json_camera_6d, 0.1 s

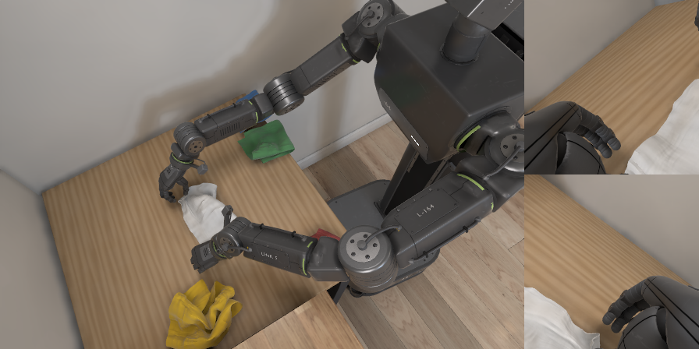R -246 62 1060, 14 60 79, -87 45 -19, 25, tips 12 20 104, 17 58 105, 4 58 105, -10 59 102, -23 60 92. L -143 215 967, 5 33 94, 95 -31 5, 26, tips 13 -20 105, 17 -59 105, 4 -59 105, -11 -59 102, -23 -61 92. Base. Camera 1802, -9 -48 -87
{"right": {"position": [-0.246, 0.062, 1.060], "rotation": [0.471, 0.663, -0.582, -0.872, 0.451, -0.191], "gripper": 0.025, "thumb": [0.012, 0.020, 0.104], "index": [0.017, 0.058, 0.105], "middle": [0.004, 0.058, 0.105], "ring": [-0.010, 0.059, 0.102], "little": [-0.023, 0.060, 0.092]}, "left": {"position": [-0.143, 0.215, 0.967], "rotation": [-0.305, -0.894, 0.328, 0.951, -0.305, 0.053], "gripper": 0.026, "thumb": [0.013, -0.020, 0.105], "index": [0.017, -0.059, 0.105], "middle": [0.004, -0.059, 0.105], "ring": [-0.011, -0.059, 0.102], "little": [-0.023, -0.061, 0.092]}, "base": [0.000, 0.000, 0.000]}

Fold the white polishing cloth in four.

{"right": {"position": [-0.244, 0.049, 1.042], "rotation": [0.479, 0.688, -0.545, -0.872, 0.447, -0.202], "gripper": 0.034, "thumb": [0.012, 0.013, 0.104], "index": [0.017, 0.065, 0.105], "middle": [0.004, 0.065, 0.105], "ring": [-0.010, 0.066, 0.102], "little": [-0.023, 0.067, 0.092]}, "left": {"position": [-0.143, 0.202, 0.948], "rotation": [-0.347, -0.859, 0.376, 0.938, -0.329, 0.112], "gripper": 0.034, "thumb": [0.013, -0.013, 0.105], "index": [0.017, -0.065, 0.105], "middle": [0.004, -0.065, 0.105], "ring": [-0.011, -0.065, 0.102], "little": [-0.023, -0.067, 0.092]}, "base": [0.000, 0.000, 0.000]}
